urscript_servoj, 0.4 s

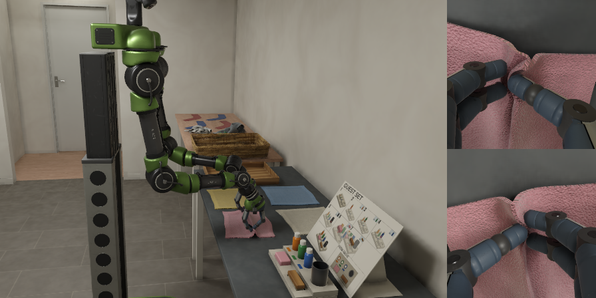R joints -18 2 85 -19 -51 -150, 526 -104 838, 0 0 -100, -100 9 0, 0, tips 0 -3 141, 12 10 145, -12 11 144. L joints -20 3 84 -20 -52 -148, 526 94 840, 0 0 -100, 100 9 0, 0, tips 0 -4 141, 12 -21 146, -12 -20 146. Torso joints 748. Base. Camera 205 -1601 1632, 11 95 -28, 99 -11 3
servoj([-0.3161, 0.0423, 1.4790, -0.3295, -0.8916, -2.6127]) # right
rq_move(255) # right
set_thumb([0.000, -0.003, 0.141]) # right
set_index([0.012, 0.010, 0.145]) # right
set_middle([-0.012, 0.011, 0.144]) # right
servoj([-0.3424, 0.0495, 1.4748, -0.3514, -0.9002, -2.5787]) # left
rq_move(255) # left
set_thumb([0.000, -0.004, 0.141]) # left
set_index([0.012, -0.021, 0.146]) # left
set_middle([-0.012, -0.020, 0.146]) # left
set_torso([0.748])
set_base([0.000, 0.000, 0.0000])

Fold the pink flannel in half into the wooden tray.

servoj([-0.3157, 0.0347, 1.5834, -0.3074, -0.9837, -2.6511]) # right
set_thumb([0.000, 0.008, 0.135]) # right
set_index([0.012, -0.002, 0.140]) # right
set_middle([-0.012, 0.001, 0.140]) # right
servoj([-0.3426, 0.0415, 1.5806, -0.3282, -0.9939, -2.6190]) # left
set_thumb([0.000, -0.015, 0.135]) # left
set_index([0.012, -0.007, 0.141]) # left
set_middle([-0.012, -0.007, 0.141]) # left
set_base([0.000, 0.000, 0.0002])
